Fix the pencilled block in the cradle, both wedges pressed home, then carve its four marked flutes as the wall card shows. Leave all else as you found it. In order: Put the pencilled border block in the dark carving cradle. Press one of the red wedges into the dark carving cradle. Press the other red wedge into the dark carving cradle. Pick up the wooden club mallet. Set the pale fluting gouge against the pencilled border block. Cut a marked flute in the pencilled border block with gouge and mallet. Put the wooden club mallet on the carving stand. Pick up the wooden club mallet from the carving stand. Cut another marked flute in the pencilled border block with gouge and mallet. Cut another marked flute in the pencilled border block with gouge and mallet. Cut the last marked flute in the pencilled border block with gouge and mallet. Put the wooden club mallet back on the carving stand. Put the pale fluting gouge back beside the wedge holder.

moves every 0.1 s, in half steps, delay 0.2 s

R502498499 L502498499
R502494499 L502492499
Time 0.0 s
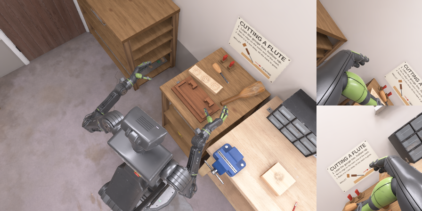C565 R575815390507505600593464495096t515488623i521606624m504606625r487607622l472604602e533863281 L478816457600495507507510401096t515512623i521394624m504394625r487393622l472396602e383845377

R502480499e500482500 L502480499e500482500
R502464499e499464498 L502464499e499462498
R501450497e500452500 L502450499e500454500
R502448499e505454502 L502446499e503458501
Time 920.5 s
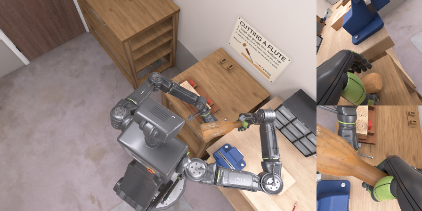C565 R603804354492590457482541589000t514549620i521545623m504544623r488547622l473548608e612764280 L569853370503600495434505575061t512492624i521417626m504415625r488414621l473413610e486789421

L504498507507528496500
L503498505507528496500t501500500
L499498503505518497500
Le507496496
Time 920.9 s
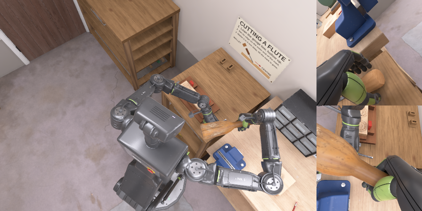C565 R603804354492590457482541589000t514549620i521545623m504544623r488547622l473548608e612764280 L570854372504600499449503586061t514491624i521416626m504415625r487415621l472413610e489790418

hold
L497496499
L497496499500500500500t500495500i500505500m500505500r500505500l500504500
L501498502500506500500
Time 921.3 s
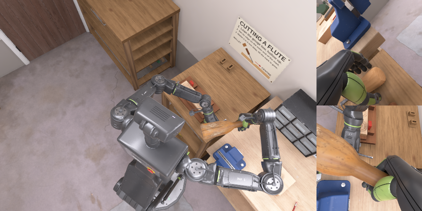C565 R603804354492590457482541589000t514549620i521545623m504544623r488547622l473548608e612764280 L571854372505600501456501590061t515491624i521416626m504415625r487415621l472413610e490790417

L503500505500510500500t500495500i500505500m500505500r500505500l500503500
L502500504500510500500t500496500i500505500m500505500r500505500l500503500
L499498503500508500500t500496500i500505500m500505500r500505500l500503500
Lt500496500i500505500m500505500r500505500l500503500
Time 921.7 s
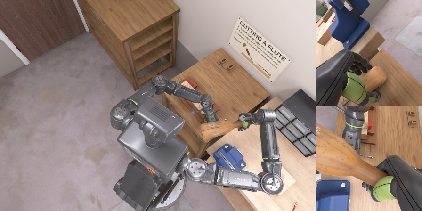C565 R603804354492590457482541589000t514549620i521545623m504544623r488547622l473548608e612764280 L571854373505600501459501591051t515486625i521421626m504420625r487420621l472417610e491790416

Lt500496500i500506500m499505500r500505500l500503500
Lt500496500i500506500m499505500r500505500l500503500
Lt500496500i500506500m500505500r500505500l500503500
Lt500501500i500501500m500505500r500505500l500503500
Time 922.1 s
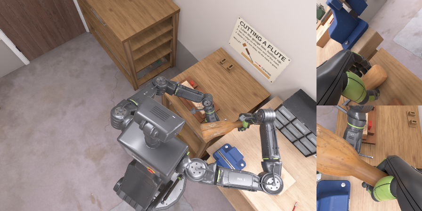C565 R603804354492590457482541589000t514549620i521545623m504544623r488547622l473548608e612764280 L572854373505600501462501593040t515482625i521427626m504427625r487426621l472421610e492791415

Lm500505500r500505500l500504500
Lt501492499i500506499m500502499r500506500l500508500
Lt502476495i500513497m500504498r500505500l500510500
Lt503463488i499519494m501507496
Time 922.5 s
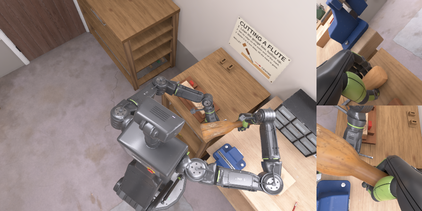C565 R603804354492590457482541589000t514549620i521545623m504544623r488547622l473548608e612764280 L572854373505600501462501593037t515483625i521430626m504432626r487433621l472425610e492791415

Lt504461486i499522493m501510497r501505499
Li499523492m500511496r501506498l500502500
Lt503462486
hold
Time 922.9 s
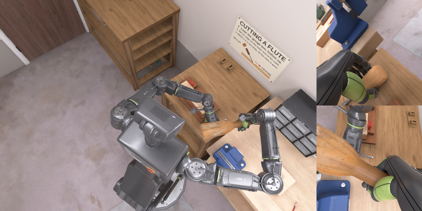C565 R603804354492590457482541589000t514549620i521545623m504544623r488547622l473548608e612764280 L572854373505600501462501593032t515479624i521431626m504432625r487436622l472435610e492791415

Lm501511496
hold
hold
L496488500
L492476498500498500500
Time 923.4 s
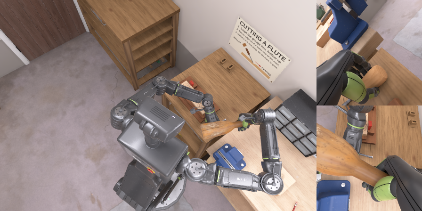C565 R603804354492590457482541589000t514549620i521545623m504544623r488547622l473548608e612764280 L572854373505600501462501593032t516479624i521431626m504432625r488437621l472436610e492791415

L486458496498494501500
L482440496498492501500e486468521
L478426496496488500500e481454528
L473422496494484501500
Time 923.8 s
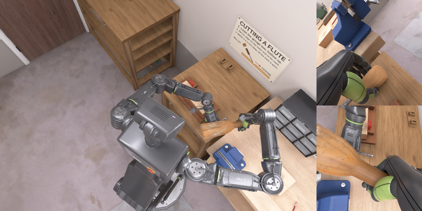C565 R603804354492590457482541589000t514549620i521545623m504544623r488547622l473548608e612764280 L570848373504600500460501592032t516479625i521431626m504432625r488437621l472436610e491789417

L472434499491478505500
L473448501489474506500
L473460505489470506500
L473468508488466507500
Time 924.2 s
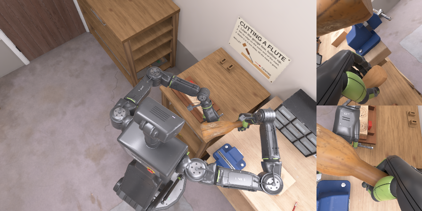C565 R603804354492590457482541589000t514549620i521545623m504544623r488547622l473548608e612764280 L565834372502600496447505585032t516479625i521431626m504432625r488437621l472436610e485780424

L471470509488464507500
L471472509486466508500
L473474512486464508500e466472516
L477476517486462508500
